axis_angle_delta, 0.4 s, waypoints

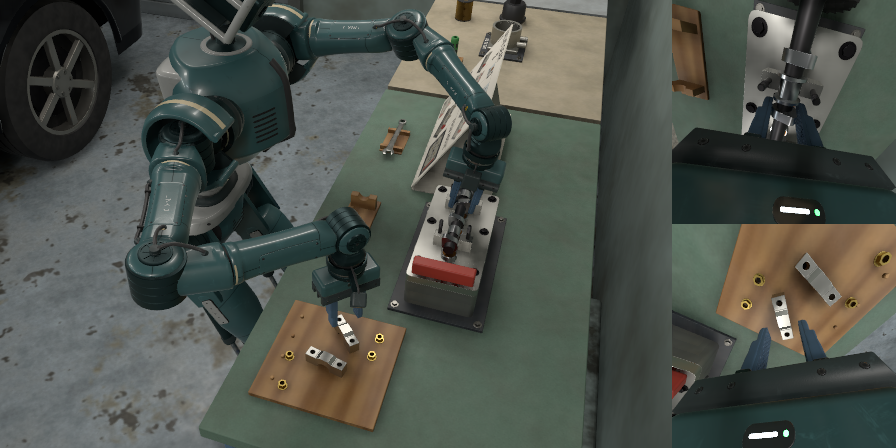R 384 -320 917, -1 1 -100, -72 -70 0, 40. L 534 6 963, -13 4 -99, 99 0 -13, 32. Base. Camera 616 -1061 1823, -24 71 -66, 95 32 0

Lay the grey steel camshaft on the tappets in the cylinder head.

right position: -0.1 0.0 0.0; rotation: 0.09 -1.00 -0.01 0.1
left position: 0.0 0.0 -0.2; rotation: -0.31 -0.95 -0.08 0.3; gripper: 0.0
base: 0.0 0.0 0.0
